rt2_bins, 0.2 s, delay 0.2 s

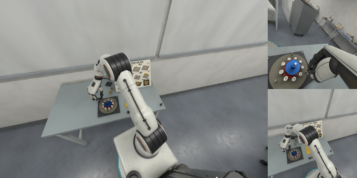R 581 182 93, -4 -4 -100, -42 91 -2, 6, tips 22 53 177, 33 79 178, 9 80 178, -15 61 80, -31 59 73. Camera 10 121 804, 56 -30 -77, -47 -88 0

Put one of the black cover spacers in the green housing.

0 127 128 124 128 128 128 255 128 128 128 128 128 128 128 128 128 128 128 128 128 128 128
